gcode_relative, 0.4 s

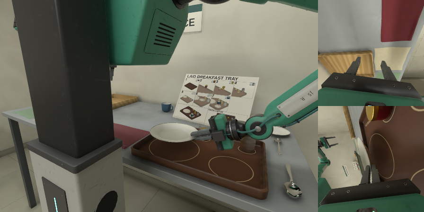R 226 -174 75, 1 93 -37, 0 -37 -93, 6. L 371 433 242, 6 25 -97, -96 26 0, 62. Base. Camera -328 -342 335, 84 49 -25, 50 -86 0

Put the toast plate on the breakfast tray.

T1 G91 G1 X-0.2 Y0.5 Z-1.5 A0.0 B0.0 C0.0 S0.0
